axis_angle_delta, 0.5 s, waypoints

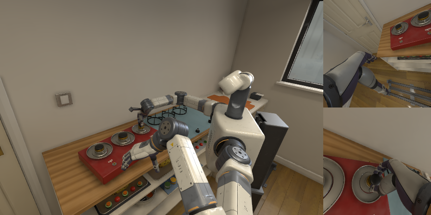R 599 -250 128, 0 0 -100, 55 -84 0, 33, tips 16 22 124, 24 69 125, 6 70 125, -11 43 56, -22 41 51. L 400 300 292, 0 0 -100, -100 0 0, 96, tips 15 12 123, 21 -106 124, 4 -106 125, -13 -107 122, -28 -104 102. Base. Camera 255 729 754, 18 -89 -42, -97 -22 6

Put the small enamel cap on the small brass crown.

right position: -0.1 -0.1 -0.5; rotation: -0.08 -0.18 0.98 0.8; gripper: 1.8; thumb: 0.1 1.7 -0.4; index: -0.1 -0.9 -0.2; middle: 0.0 -0.9 -0.3; ring: 0.0 0.0 0.0; little: 0.1 -0.1 0.1
left position: 0.0 0.0 0.0
base: 0.0 0.1 0.0
